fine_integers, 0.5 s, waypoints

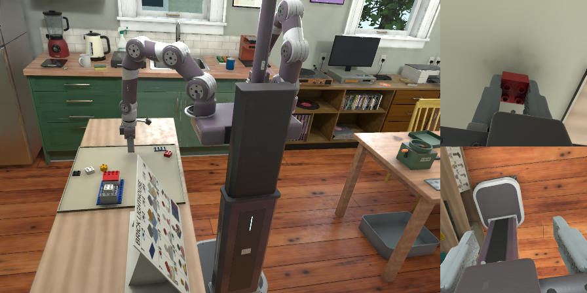R 305 -172 303, 0 0 -100, 0 -100 0, 94. L 260 476 64, 1 0 -100, 100 -7 1, 30. Base. Camera -1124 496 866, 82 -28 -50, -28 -96 8
30461,-17192,30312,31413,0,-39,9400,26047,47633,6353,22919,21439,157,3038,0,0,0

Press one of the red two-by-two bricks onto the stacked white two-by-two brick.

30316,-17137,30324,31399,-1,-12,9400,7932,53504,12002,23127,21341,63,2038,4,4,-5
